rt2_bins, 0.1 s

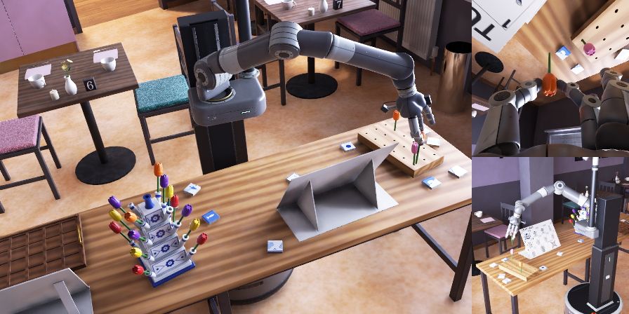R 452 669 260, 20 28 -94, -84 54 -2, 22, tips 0 -26 176, 30 100 175, 0 19 178, -30 94 177. Base. Camera 1730 -144 1296, -79 9 -60, 19 98 -10

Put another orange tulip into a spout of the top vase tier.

0 137 113 136 124 128 124 243 128 128 128 128 128 128 128 128 128 128 128 128 128 128 128
